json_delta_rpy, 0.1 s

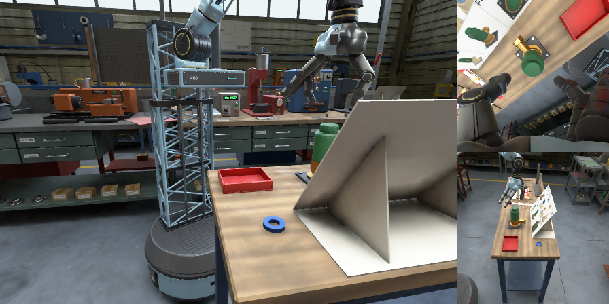R 755 67 249, -2 3 -100, -94 -33 1, 86, tips 0 -56 176, 30 125 157, 0 53 178, -30 125 157. Camera 1103 -518 287, -78 55 -29, 57 82 0

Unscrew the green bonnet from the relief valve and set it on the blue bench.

{"arm": {"position": {"x": 1.1, "y": 4.8, "z": 0.7}, "rotation": {"roll": -0.4, "pitch": -0.3, "yaw": -0.4}}}
